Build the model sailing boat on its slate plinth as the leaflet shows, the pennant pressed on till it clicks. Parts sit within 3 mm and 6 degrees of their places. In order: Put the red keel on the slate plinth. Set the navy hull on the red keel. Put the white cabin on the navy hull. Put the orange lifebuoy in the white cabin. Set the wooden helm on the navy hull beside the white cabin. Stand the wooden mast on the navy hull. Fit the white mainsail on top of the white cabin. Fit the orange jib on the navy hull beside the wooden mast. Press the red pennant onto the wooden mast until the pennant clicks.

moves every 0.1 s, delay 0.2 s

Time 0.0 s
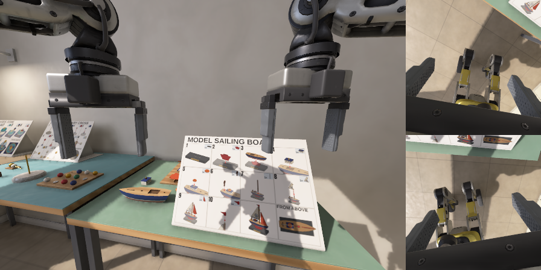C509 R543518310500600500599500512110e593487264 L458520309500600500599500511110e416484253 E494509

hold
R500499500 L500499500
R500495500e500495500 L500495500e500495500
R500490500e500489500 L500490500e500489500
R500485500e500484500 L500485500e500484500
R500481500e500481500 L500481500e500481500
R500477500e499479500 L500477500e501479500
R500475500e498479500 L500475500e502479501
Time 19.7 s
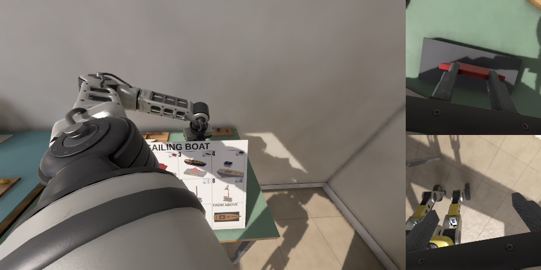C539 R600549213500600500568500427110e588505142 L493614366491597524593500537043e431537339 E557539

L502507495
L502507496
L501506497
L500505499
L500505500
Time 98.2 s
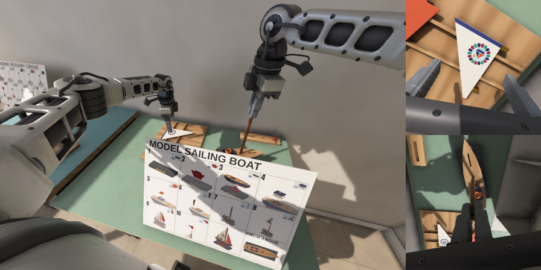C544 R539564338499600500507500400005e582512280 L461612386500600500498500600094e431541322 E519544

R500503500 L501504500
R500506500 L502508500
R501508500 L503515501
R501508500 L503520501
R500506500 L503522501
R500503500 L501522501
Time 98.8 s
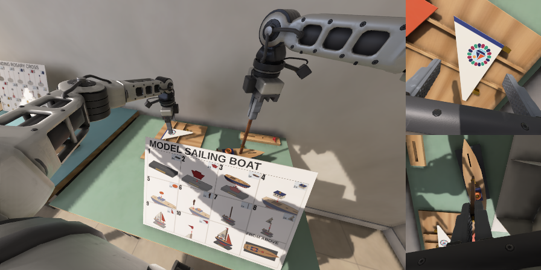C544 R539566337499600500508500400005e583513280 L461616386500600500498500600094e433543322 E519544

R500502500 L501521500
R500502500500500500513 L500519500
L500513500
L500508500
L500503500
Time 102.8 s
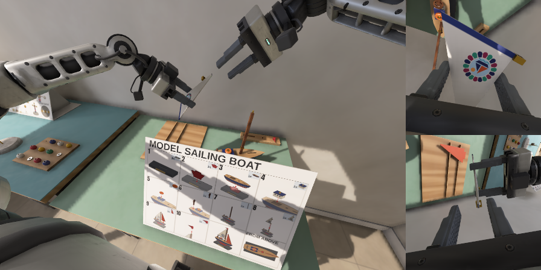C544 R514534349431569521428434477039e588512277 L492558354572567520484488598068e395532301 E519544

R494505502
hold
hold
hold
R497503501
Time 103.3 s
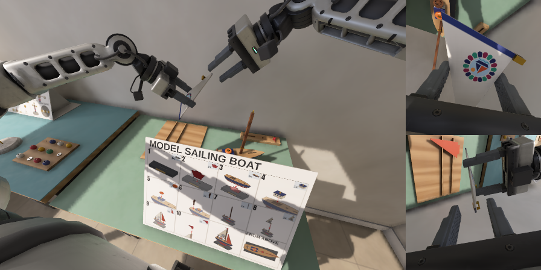C544 R509537351430567524429433480039e587513278 L492558354572567520484488598068e395532301 E519544

R494506502
R490510504
R487512505
R487513505500499500500
R488511504
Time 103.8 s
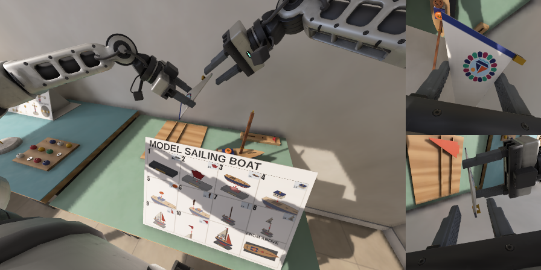C544 R506541352430567524429433480039e585514279 L492558354572567520484488598068e395531301 E519544

R492507503
R495504501
R498502501
hold
hold
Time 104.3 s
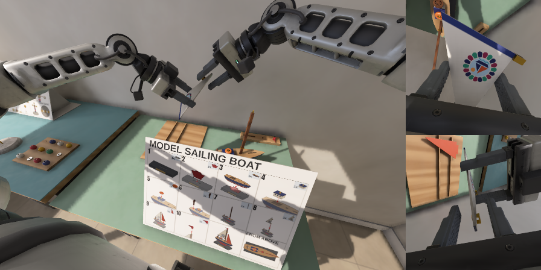C544 R501545354430567524429433479039e581517282 L492558354572567520484488598068e395531301 E519544

R500500500500500499460
hold
hold
hold
hold
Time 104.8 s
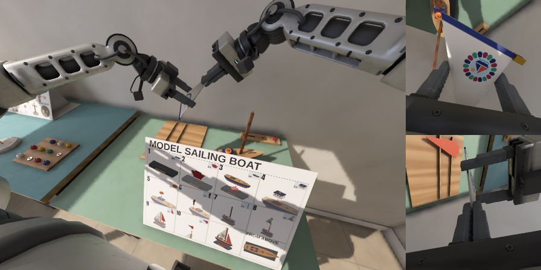C544 R501545354430568524428433479002e580517282 L492558354572567520484488598068e395532301 E519544

hold
L500500500500500500522
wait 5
L497497499
L491492498
R501499499499502500500 L483486493499501503500
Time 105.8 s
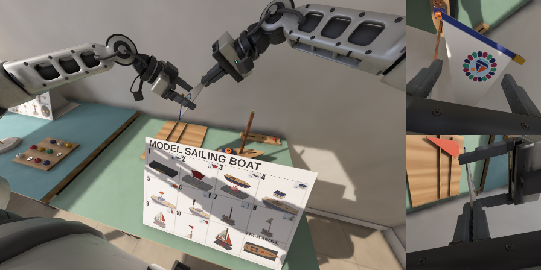C544 R501545354430568524428433479002e580517282 L492558354572567520484487598090e395532301 E519544

R503498499499505498500 L476483485498503508500
R507495498498510495500 L472486475497506515500
R511492497496517492500 L471492466495510524500e501486500
R516490496494523490500 L470496461494512530500e507482506
R519488495492527488500 L469496460495513533500
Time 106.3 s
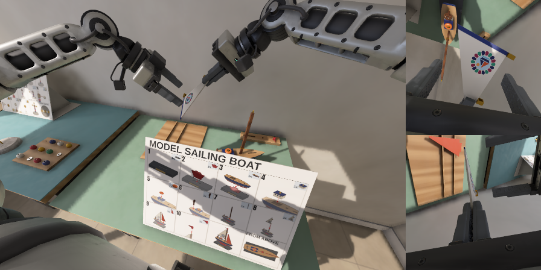C544 R502544354435570528425436487002e581513280 L482551347564575515490488599090e391529297 E519544

R520487493490530488500 L469496463497512532500
R519486492488531489500 L471495467499511528500
R519486491487530491500 L477496474499509522500
R519486490486530492500 L485497484500506515500
R519486490485530494500 L492499492500503509500
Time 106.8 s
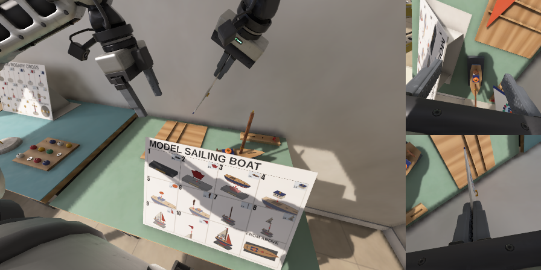C544 R512537351470587540419455537002e575492273 L465549327515599501516497599090e395521301 E519544

R517485489485530495500
R517485489485530497500 L500500499
R516486488485530499500
R515486488485529501500
R514488488485528502500
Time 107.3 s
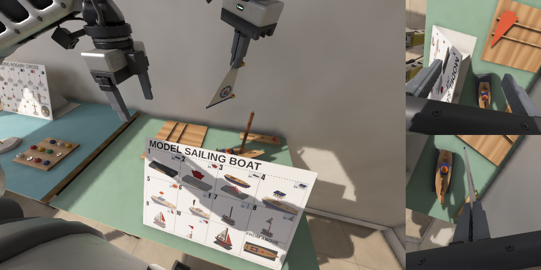C544 R523529345498597522452480585002e561486272 L461548322500600500522500598090e397519302 E519544

R510495491489521502500
R505505496494510501500
R502508498498503500500
hold
hold
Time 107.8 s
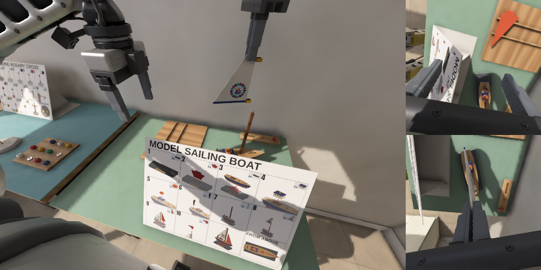C544 R529525339501600500492500600002e555490275 L461548322500600500522500598090e397519302 E519544

hold
R503502499
R506504497
R510506496
R511507495
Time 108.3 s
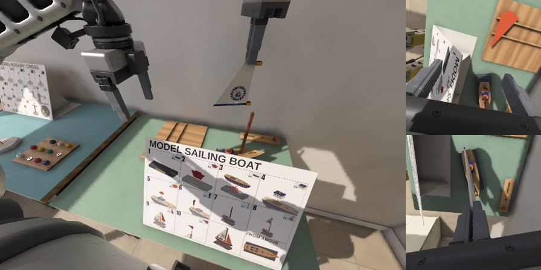C544 R529527339501600500493500600002e556490275 L461548322500600500522500598090e397519302 E519544

R508508497
R503508498
R500508500
R500507500
R501507500e501499499
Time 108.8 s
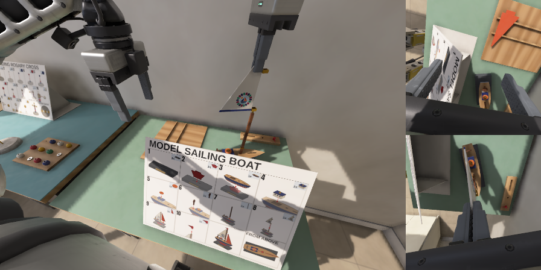C544 R533531337501600500493500600002e563488273 L461548322500600500522500598090e397519302 E519544

R500506500e501498499
R500503500e500499500
R500501500
hold
hold
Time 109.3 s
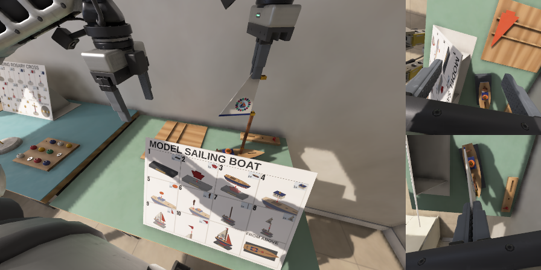C544 R533534337501600500492500600002e564488273 L461548322500600500522500598090e397519302 E519544

R500506500
R500514500
R500522500
R500527500
R501530500
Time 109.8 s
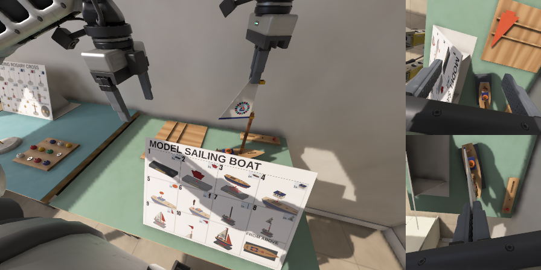C544 R533538337501600500492500600002e565488273 L461548322500600500522500598090e397519302 E519544

R501531500
R500528500
R500524500
R500518500
R500513500
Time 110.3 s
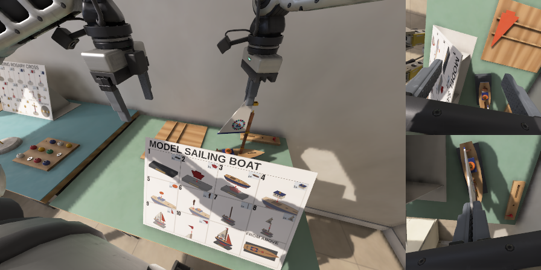C544 R533554337501600500492500600002e569492275 L461548322500600500522500598090e397519302 E519544

R500510500
R500508500
R500507500
R500505500
R500503500
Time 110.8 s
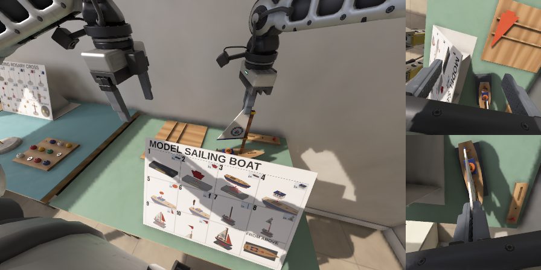C544 R534561337501600500492500600002e570495276 L461548322500600500522500598090e397519302 E519544

hold
hold
hold
R500505500 L497500510500501500483
R500510500 L493501522500502500500
R500515500 L490508533500504500500
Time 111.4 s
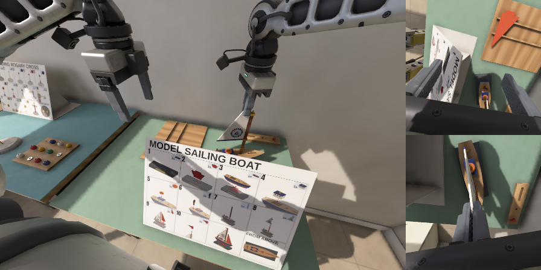C544 R534562337501600500492500600002e570495276 L461548322500600500522500598090e397519302 E519544

R501518500 L489516538500505500500
R500517500 L491532531500505500500
R500514500 L493548520500504500500
R500510500 L495556514501504500500
R500506500 L496557513501505500500e497512498
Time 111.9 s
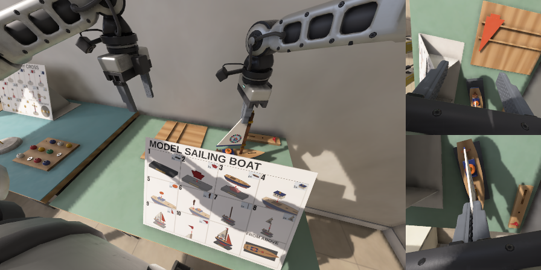C544 R534570337501600500492500600002e571498278 L457555338500600499529501596073e398523303 E519544

L496557513501505500500
R500502500500500500513 L496556513501505500500
L496557513500505500500
L496556513500505500500
L497550511500504500500
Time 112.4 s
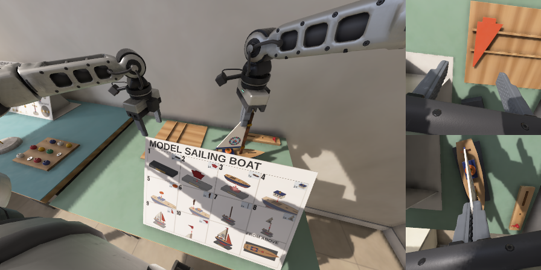C544 R534572337501600500492500600011e571499278 L454587346500600500538500593073e396531303 E519544

R500499500 L497542509501503500500
R500496500 L498529506501502500500
R500492500 L499517504500502500500
R500485500 L500507502
R500479500
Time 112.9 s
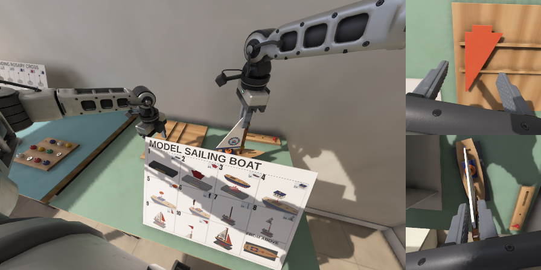C544 R534572337501600500492500600015e571499278 L452612351500600500544500590073e400539305 E519544

R501473499
R503471497
R510474490
R518480481 L500500500
R528487470e530480474
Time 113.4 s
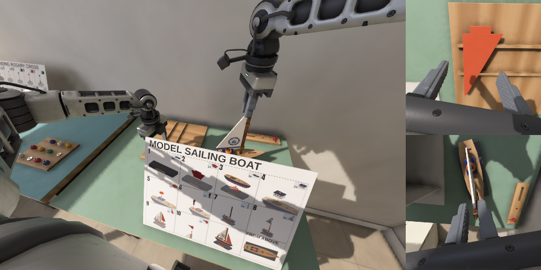C544 R535559336501600500492500600015e573493274 L452614352500600500545500589073e400539306 E519544

R535492463e536480467
R538494459
R538495459
R538495459
R539495459499500500500
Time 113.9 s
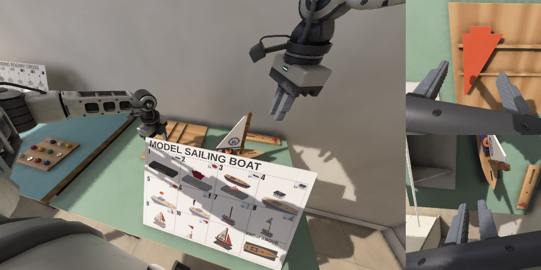C544 R550553320501600501492499600015e588485260 L452614352500600500545500589073e400539306 E519544

R539495459e538509457
R539495459499499500500e539518457
R539495459e538526456
R538494460e532528456
R534495465e526530462
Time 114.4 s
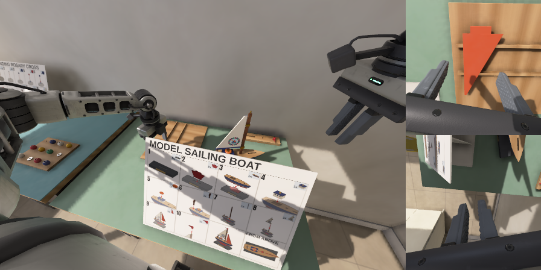C544 R571550297500600500492500600015e609488236 L452614352500600500545500589073e400539306 E519544

R529496471e519527469
R521498480
R512498488
R505499495
R502500499
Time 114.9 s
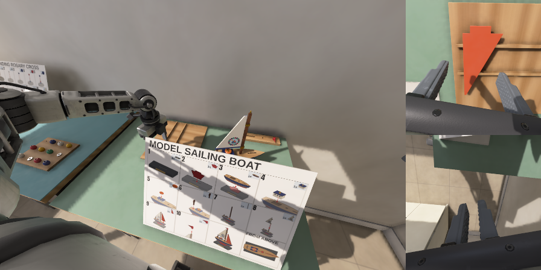C544 R587548280500600500492500600015e622502217 L452614352500600500545500589073e400539306 E519544

hold
hold
L501503500
L502508500
L503514500
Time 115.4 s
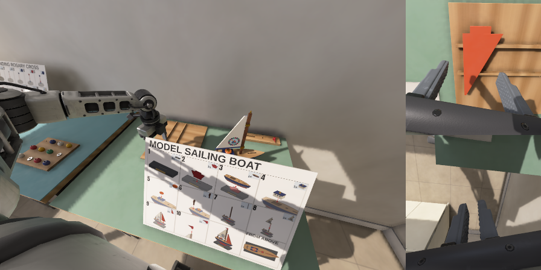C544 R589548279500600500492500600015e622503216 L452614352500600500545500589073e400539306 E519544

L503519501500501500500
L502522501
L501521500
L500519500
L500517500
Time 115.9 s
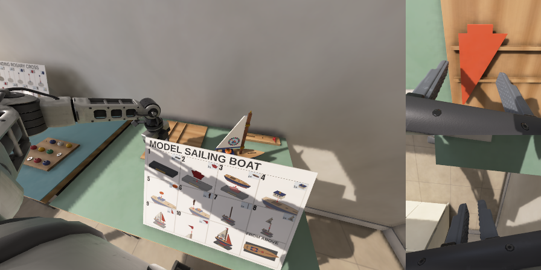C544 R589548279500600500492500600015e622503216 L454623352500600499546501589073e403542308 E519544

L500512500
L500507500
L500503500
hold
L500500500501500500460
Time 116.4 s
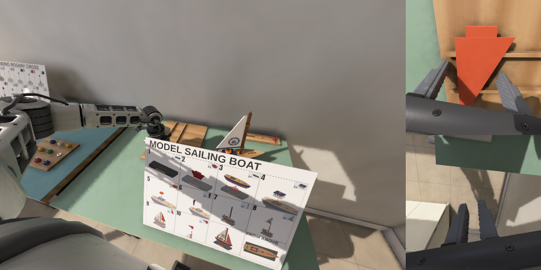C544 R589548279500600500492500600015e622503216 L454630352500600500546501589073e404546308 E519544

L500500500500500500460
L500500500500500500460
L500500500500500500490
L500500500500500500490
L500499500500500500490
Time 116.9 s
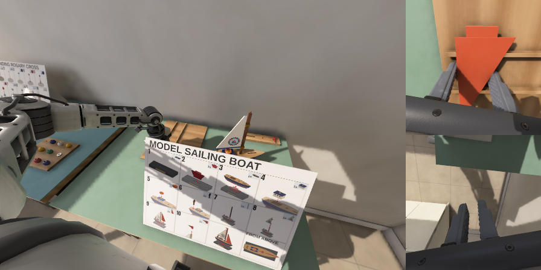C544 R589548279500600500492500600015e622503216 L454630352500600500546500589047e404546308 E519544

hold
L500500500
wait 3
R494499504502497502525 L501494499
R486497509505494504500 L503485498500501498500e496490499
R474495516510489506500 L513472492499503495500e493487497
R462494522514484509500 L523462486497506492500
R452492527515479513500 L529456482496507491500
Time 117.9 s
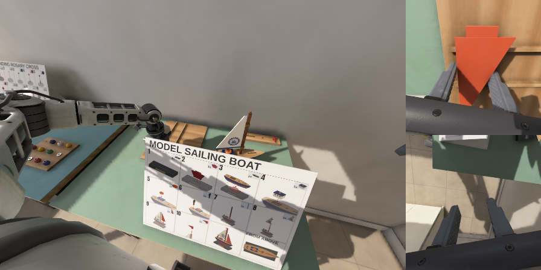C544 R585547282496600505485494599040e622502216 L455625351502600500547499588047e403544308 E519544

R446490531516477517500 L532453481496507490500
R442488532516476519500e497499522 L532453481496508489500
R441487531515476520500e496501527 L531453480495508489500
R441487530513476522500e495506533 L531453480495508490500
R443488529511476523500 L532453480495508490500
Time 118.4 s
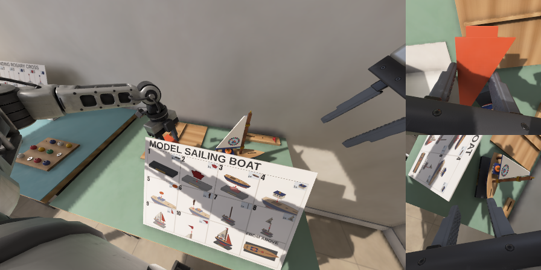C544 R556542297462589524455459579040e621502225 L471600341520598492558495581047e400538306 E519544

R444488527508477523500 L532453480494508490500
R447489524506479522500 L531453480494508490500
R456497518504485516500 L530452480494507490500e511488508
R467505511502492509500 L530452479494507491500e515486510
R479507505501496504500 L531452479493508491500e517488511
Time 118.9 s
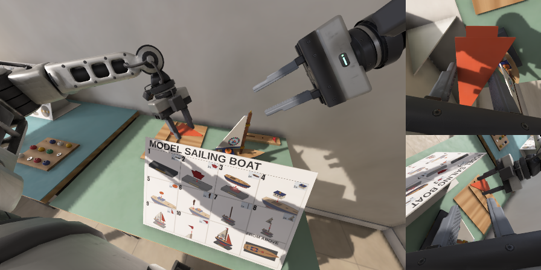C544 R526536311423563512450429550040e616508247 L488574330535591478569491572047e404532309 E519544

R488506502 L531452479493508491500
R495503501 L530453480493508491500
L527459481493507491500
L518484486493506492500
L509510493494505494500
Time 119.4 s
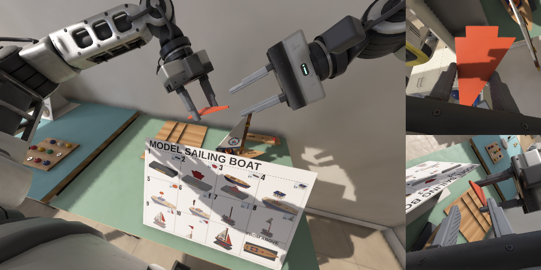C544 R518539313419558508451426546040e612512256 L505548318545581462577487563047e414526316 E519544

R499501500 L503514498497503496500
hold
hold
hold
R497502501
